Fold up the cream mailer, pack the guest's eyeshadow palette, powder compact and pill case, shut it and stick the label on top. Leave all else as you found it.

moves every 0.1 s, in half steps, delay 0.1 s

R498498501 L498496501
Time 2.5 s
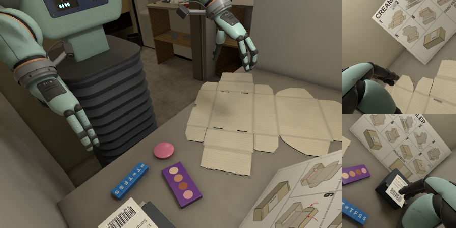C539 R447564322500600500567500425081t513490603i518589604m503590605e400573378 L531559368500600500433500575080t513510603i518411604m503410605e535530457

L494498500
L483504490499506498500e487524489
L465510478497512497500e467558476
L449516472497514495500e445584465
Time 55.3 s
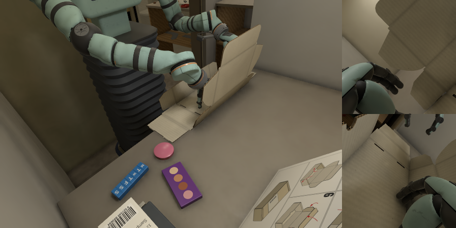C539 R522608394501600500590499544066t513499604i518578605m504578605e435542396 L559593430521588458441546567045t513490604i517431605m503432605e503574529

L568556459484494509500
Rt496511500 L536542457487496506500
L497528459492498502500
Rt496512500m499500503 L474516474
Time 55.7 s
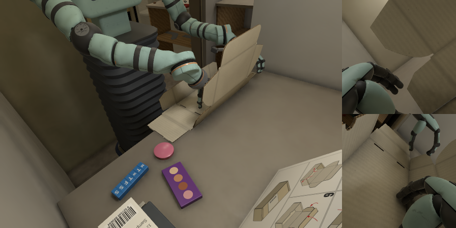C539 R522608394501600500590499544065t513500604i518578605m504578605e435542396 L566602422518585450437549561045t513490604i517431605m503432605e507573520

L464506489500500500500
L463502508504500501500
L464500522509502504500
Rm499499502 L461498523516504506500
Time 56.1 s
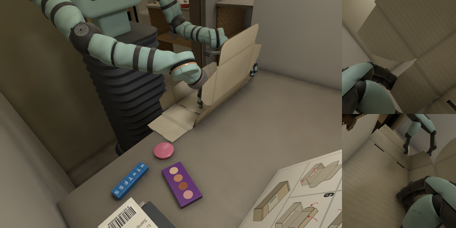C539 R522608394502600501590498544063t511502604i518578605m504578606e435543396 L558602423517587453437546562046t513490604i517429605m503432605e500575522

L460498515520504505500i501503500
Rt499509501 L476498504513502503500
Rt499508501
Rt500508501
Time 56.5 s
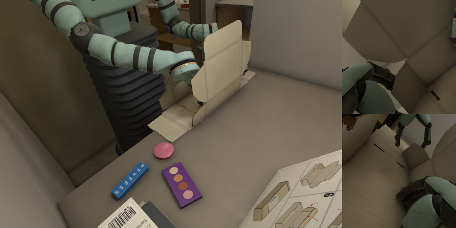C539 R522608394502600500590498544062t511503605i518578605m503578606e435542396 L552602426515591461437539567046t513490604i518431605m503432605e497576523

Rm500500501 Li501502500
Rt500507500 L499502496502500501500i501502501
Rt501507500 L481498493511502503500e500500494
L463496487520504505500e503500487
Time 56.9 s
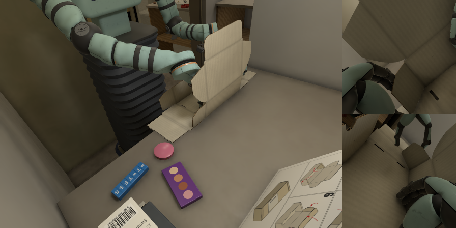C539 R522608394501600500590499544063t511502605i518578605m504577605e435542396 L550602426513592464437536569045t513490604i518432606m503432605e497576523

Rt501506501 L458494476520502505500i500502500e509498479
L462494467516502504500e513496472
L472498458509502504500i500501500e518494468
Rt501506501 L481498460e522494473
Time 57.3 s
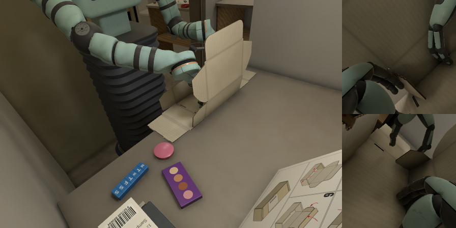C539 R522608394501600500590499545063t512502605i518578605m504577605e436542396 L542601420510596474437526573044t513490604i518434606m503432605e500575517

Rt502505500 L487494491502500499500i500499500e508498500
Rm499501501 L491490527e495502528
L495484545i500498499
L502482547
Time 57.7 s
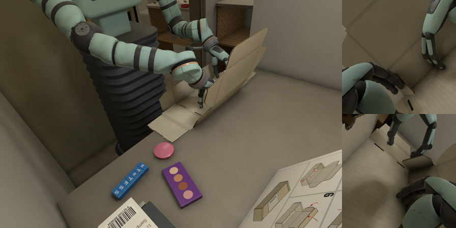C539 R522608394501600500589499545063t512502604i518578605m504578605e436542396 L539599424511596475437526573045t513490604i518433606m503432605e500575521

Rt502504501 L504488530
Rm498500502 Li500499500
hold
Rt503504500
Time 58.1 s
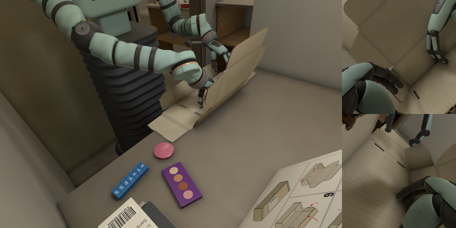C539 R522608394501600500589500545063t512502605i518578605m503577605e436542396 L540597428510596475437526573046t513490604i518431605m503432605e500575525

Rt503504500m499501502 Lt500501500i500499500m500499500
R495508497t503503500 L500488492504510501500t500507500i500494500m500493500
R495488497t504503500 L500472484508526500500t500509500i500491500m500491500
R494450500t502501500 L499464480510534499500
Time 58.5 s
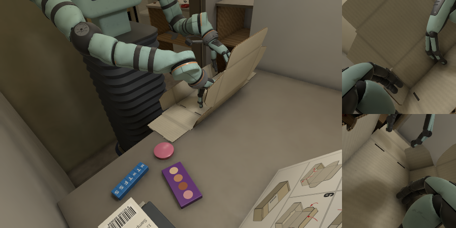C539 R522607393500600500589500545061t514504605i518578605m503578606e434542395 L540595426508597477444524579055t512495604i518426605m503426605e505574524

R489410507t499497500m500500499e467468447 L495460483512534499500
R477404506499506498500e458464443 L491460482512534497500
R468418496501514496500m501500499e451472449 L488466480512536497500
R459444480503530489500t499498500 L488476478512540499500
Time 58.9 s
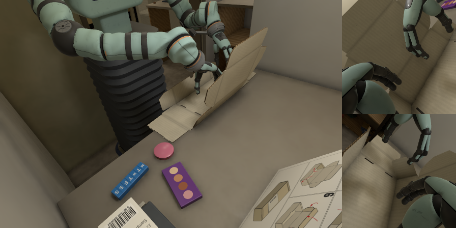C539 R519589393502600499592499540063t513502605i518578605m503578606e425536383 L539587422505599485468516593063t513499604i518422605m503423605e518568520

R453472465506548482500 L487486475511546501500
R449486458507556480500 L487494468511552501500
R446492454506558478500 L485500467510556499500
R446494454506558478500 L483506469510556499500
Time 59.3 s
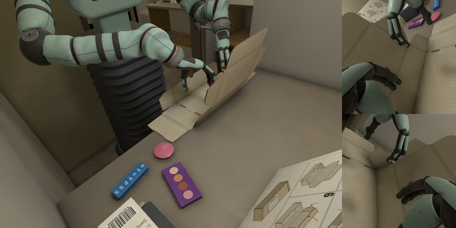C539 R509585384516599500599484501064t513501605i518578605m504578606e405540378 L536586415501600492506508600063t513499604i518422605m503423605e529560512

R446494454504560478500e423566535 L484512471510556499500
R453498455504560478500 L484520473510550499500
R461504455504560476500 L486530477508542500500
R477520446502552475500 L490548484504526501500
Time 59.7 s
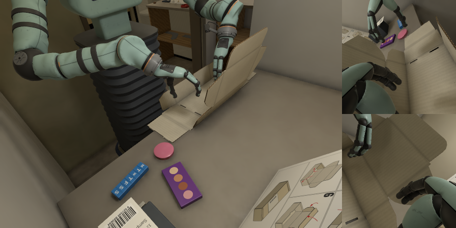C539 R499585374531595493585469458064t513501605i518578605m504578606e392555388 L532592409500600500543500590063t513499604i518422605m503423605e533554501

R493538436499540473500 L495564491
R508554430499532471500 L498566499
R520562428499528471500 L498558501
R516546452499520480500 L498544501
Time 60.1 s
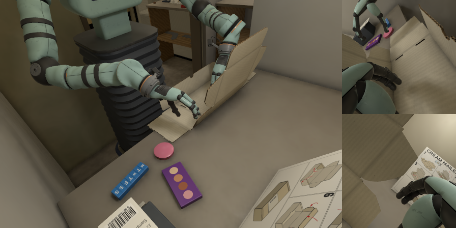C539 R502597358547587484563454438064t513501605i518578605m504578606e395564399 L532606408499600500546500589063t513499604i518422605m503423605e528557497

R504520484 L501534502
L499520502
L500520506m500498501
hold
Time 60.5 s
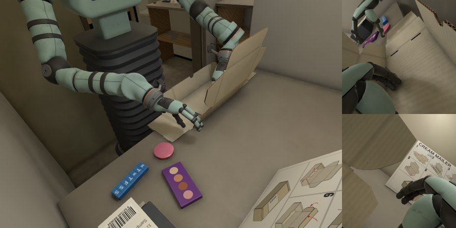C539 R502599356550585482559452436064t513501605i518578605m504578606e397566402 L532608407500600499546500589064t512499604i517422605m503424604e527557496

hold
Lt501499501m501497502
Lt501499501
R504498501 Li500500501
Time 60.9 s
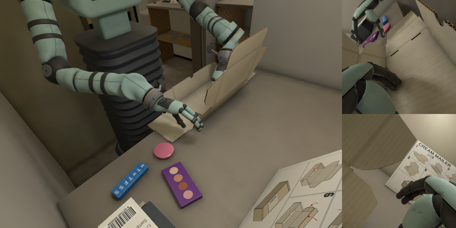C539 R502599356550585482559452436064t513501605i518578605m504578606e397566402 L532608407500600500546500589064t512500604i518422605m503424604e527557496

Lm500496502
hold
Lm500495502
Lt501499500i500501499
Ri500499500m500499500
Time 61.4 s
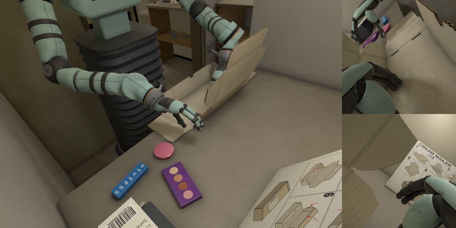C539 R503599356550585482559452436064t513501605i518578605m504578606e398566402 L532608407500600499546501589063t512499605i518422606m503424605e527557496

R514508513t500506500i500495500m500496500 Lm500494501
R532522533500502500500t500509500 Lm500494502
R530522542t500504500i500495500m500495500 Lt502498500i500499500
R518510543t500503500i500495500m500495500 Lm500493502
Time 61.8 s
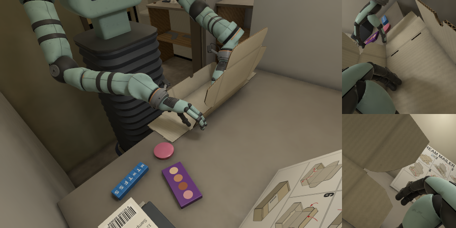C539 R507603362549585481559452435054t513507605i518573605m504574606e402569408 L532608407500600499546501589063t512499604i518423605m504424605e527558497

R498502540501500502500t500503500m500495500e491512521
R479498539502500506500t500501500i500499500m500499500 L499520504
R475496538504498514500t500510499i500494500m500497499
R482496540505496519500t501518498i500487499m500495499 Lt501499501m500493501
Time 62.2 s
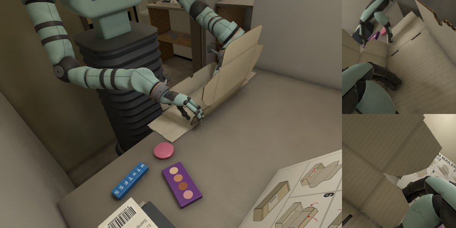C539 R504603371545587482561455435049t513510605i518571605m504570606e399571412 L532608407500600499546501589063t513499604i518422605m504423605e527558497

R494494545506496523500t501522496i500484498m500493498
R505492548507496525500t499495500i500502500m500500501
R519492547506496523500t499487501e530494496 Lm500492501
R532492541507496519500i500510501m500503501e540488485
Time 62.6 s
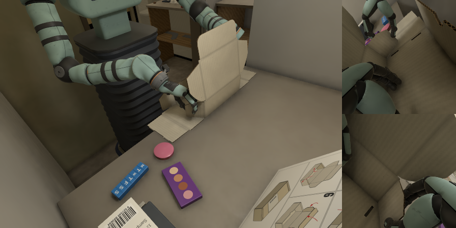C539 R504602381530595487569469435036t513517604i517565605m504567605e401571413 L532608407500600499546501589063t512499605i518422605m503423605e527557497

R542494532505498511500t499492501i501507501e545484484 Lt502499500
R545496521t500497500i501505500e545484490 Lm500491501
R521494515t500499500e518494499 Lt502500500
R481490513i501501500
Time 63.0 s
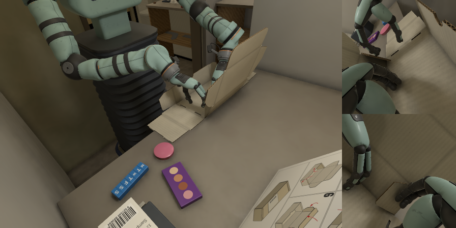C539 R510601387525596490571474434048t513510604i517572605m504568605e409568411 L532608407500600499546501589063t513498605i518422605m504423605e527558497

R456482506501498502500i501500500
R447474496499496502500i501499500
R442458485498488509500i500498500
R442442476498476517500i500497500 Lt502501500
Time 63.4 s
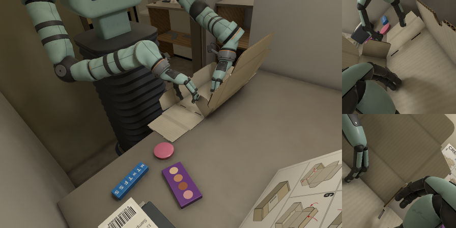C539 R499595387523597490575476438047t513510604i518571605m504568605e399570409 L532608408500600499546501589063t512498605i518422605m503423605e527558497

R435450480499474519500e450474445
R426472493500484516500e439484467 Lm500491501
R426506510503492510500
R437538521503496505500 Lt502501500
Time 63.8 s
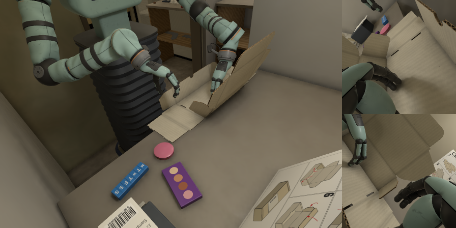C539 R483589386514599492584484449046t513510604i518569606m504568605e386567403 L532608407500600499546501589063t513499604i518422605m504423605e527558497

R468546529
R505538534
R528524526501502502500 Lm500490501
R539512514
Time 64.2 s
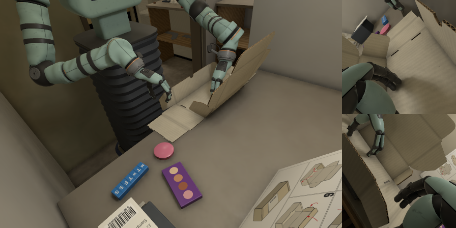C539 R482598393512599493585486449046t513510604i518569606m504568605e384570408 L532608408500600499546501589063t512498604i518422605m503423605e527558497

R542504495
R539500475 Lt502502500
R540498471499500496500
R544496478497500495500
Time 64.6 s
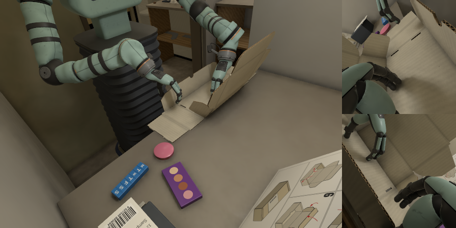C539 R491598390513599493584485449047t512509604i518569606m504568605e392569407 L532608408500600499546501589063t512498604i518422605m503423605e527558497

R547496489497500495500 Lm500490501
R550496501497500495500t501503500 Lm500489501
R547498514497500495500
R543498528t503504500e534500510 Lt503502500
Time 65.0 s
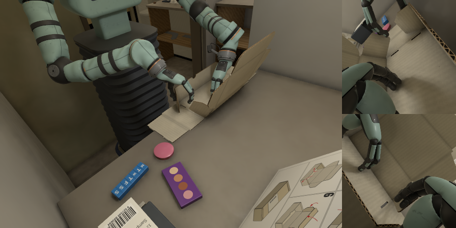C539 R501598389516598490584481449048t510508604i518569606m504568605e401568407 L532608407500600499546501589063t513499604i518422605m504423605e527558497

R535498536499500496500
R525498539499500498500t504503501
R517494518
R513490480 Lt503503500
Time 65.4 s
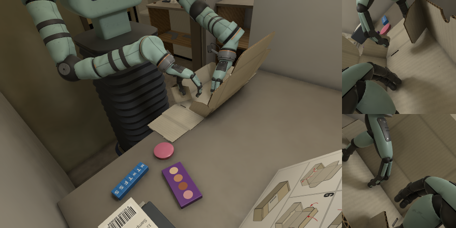C539 R507597396518598489584479449044t513512605i518569606m504568605e406569410 L532608408500600499546501589063t513498604i518422605m504423605e527558497

R506486455t502500500 Lt503503501m499489501
R500482446 Lm499489501
R498484461
R500492484t499498500 Lt502504500
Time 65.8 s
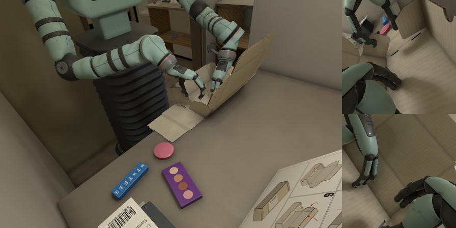C539 R507594387518598490584479449044t514512605i518569606m504568605e407566405 L532608407500600499546501589063t513499605i518422605m504422605e527558497

Lt501503500i500502501m500495501
Lt500496500i500505501m500501500
Rt499499500 Lt501489500i500509501m500504500
Lt501482500i499512500m500507500
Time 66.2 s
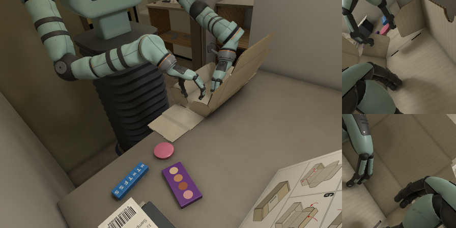C539 R507594386518598490584479449045t513511605i518569606m504568605e407566405 L532608407500600500546500589062t512499605i518425606m503423605e527557496

Rt499499499 Lt501482500m500506500
R500500500 Lt501484500i500509500
Lt501486500i500507500m500504500
Rt500498500 Lt501489500i500505500m500501500
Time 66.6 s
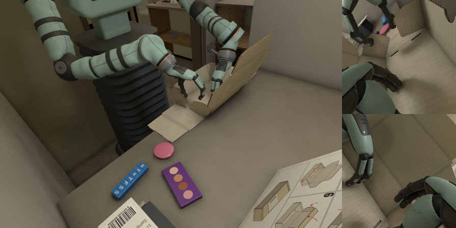C539 R507594386518598490584479449045t512511604i518569606m504568605e407566405 L532608407500600500546500589059t512498605i517426606m503426605e527557496

Lt501493500i500503500m500499500
Lt501495500i500501500m500498500
R503500497 L503520503t501497500i501500500
R507500494 L506520498t501498500i500499500m500497501 B497500500
R510500489t501499500 L511520493 B493500500
R513498486 L512520493t500498500i499498500 B491499500
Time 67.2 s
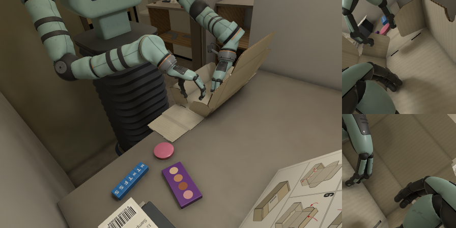C539 R507595386517598490584480449047t512509604i518569606m504568605e407565405 L532608407499600500546500589060t513499604i518426605m504426604e526557496

R515496486 L514520492 B490499500
R515498486t501500500 L514520490t500499500 B490500500
R513500486 L512520491i500498500 B491500500
Rt500501500 B494499500
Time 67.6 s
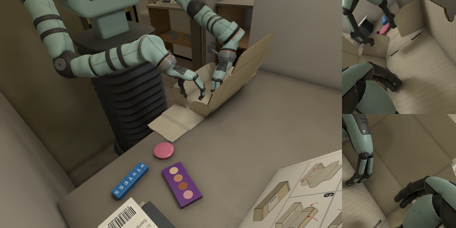C539 R507594386518598490584480449047t512509604i518569606m504568605e407563407 L532608407500600499546501589060t512498604i518425605m503426605e523555495

R503500495 L502520501
Lt501500500
hold
hold
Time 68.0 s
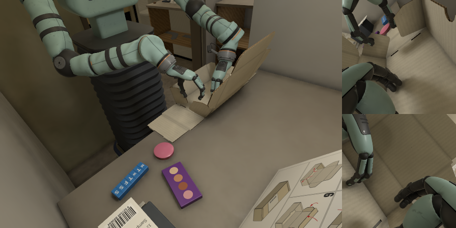C539 R507594386518598490584479449046t512510604i518569606m504568605e406563407 L532608407500600499546501589060t512499604i518425605m503426605e523555495

Lm500497501
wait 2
L501508502
L500516506
L500518506
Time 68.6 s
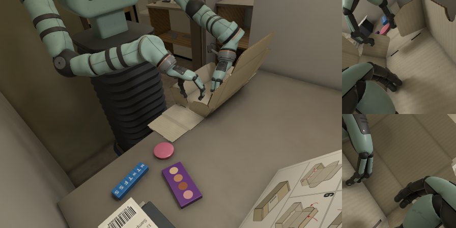C539 R507595386518598490584480449046t512510604i518569606m504568605e406563407 L532608407500600499546501589060t513499604i518425605m503426605e523555495

hold
hold
hold
R483464507494510491500t500497500i499502500m500503500
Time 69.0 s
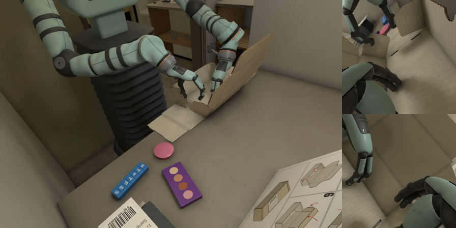C539 R507594386518598490584479449046t512510604i518569606m504568605e406563407 L532608408500600499546501589060t512498604i518424605m503425605e523555495

R460436513487520481500t501490500i499508500m500509500
R440456514482518478500i500508500m500509500
R424490510478514481500t500493500
R411518507477512483500 L499518504
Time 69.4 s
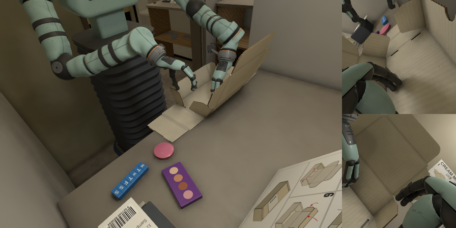C539 R497586388528593477574463443061t513502604i518576606m504576605e392570414 L532608408500600499546501589060t512498604i518424605m503425604e523555495

R404538505477510485500i500501500e388518538
R402544506475510486500e387508543
R403546508475510484500e394504553
R410552505475508484500t500501500
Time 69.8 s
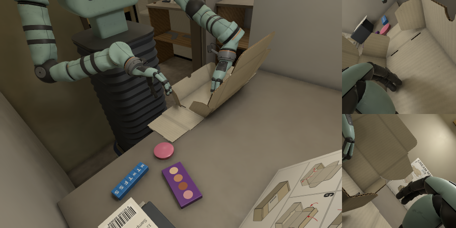C539 R476593389536583458564445446064t513500604i518577606m504578605e368573424 L532608408500600499546501589060t512498604i518424605m503425605e523555495

R426560503475506486500
R455568502477504483500e469502548
R480578503481500482500e502504522
R499586502481498482500e531508500
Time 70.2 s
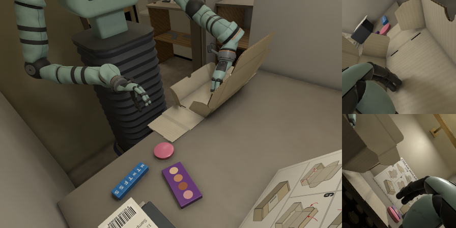C539 R463606389544569443553429455064t513501604i518577606m504578605e361573434 L532608408500600499546501589060t512498604i517424605m503425605e523555495

R512588497481496482500
R521574492485496483500
R525554485489498489500
R530530473495498495500
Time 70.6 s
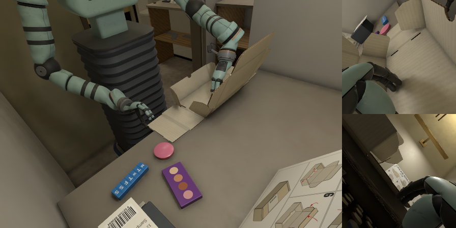C539 R466623388554554436544417467064t513501604i518577606m504578605e375576431 L532608408500600499546501589060t512498604i517424605m503425605e523555495

R532508466
R519478472508490506500
R504452484513482509500
R496438493514480507500
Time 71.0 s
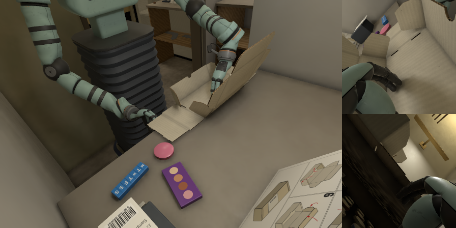C539 R471622382557556440547418468064t513501604i518577606m504577605e374574424 L532608408500600499546501589060t512498604i518424605m503425605e523554495

R495432497515482502500
R503430503514484498500
R509432510514488496500
R517438518520498488500
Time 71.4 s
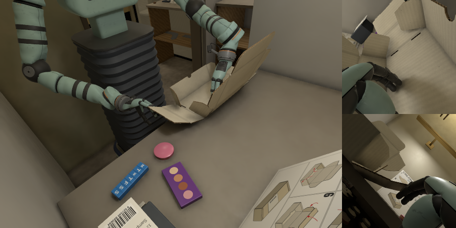C539 R471608383563562454552422465063t513501604i518577606m504577605e363570420 L532608408500600499546501589060t512498604i517424605m503425605e523554495

R526444526526508481500
R534450532527514476500
R538456535527518476500
R541460539525520477500i500502499
